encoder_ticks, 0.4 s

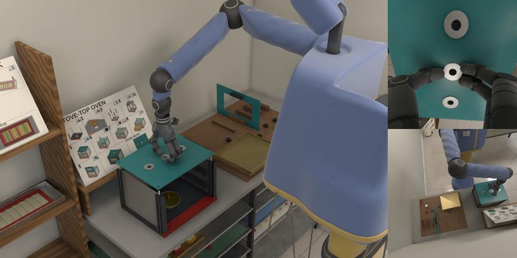R joints 97 4 -112 99 -68 3 4, 666 152 249, 1 0 -100, -100 1 -1, 30, tips 0 -28 159, 15 25 160, -15 24 160. Torso joints 906. Base. Camera -581 1253 1440, 59 -60 -54, -72 -69 -2
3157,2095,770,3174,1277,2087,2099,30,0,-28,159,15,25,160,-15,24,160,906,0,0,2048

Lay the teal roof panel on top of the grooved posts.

3151,2092,765,3176,1282,2072,2097,15,0,-8,148,15,9,153,-15,8,153,906,0,0,2048
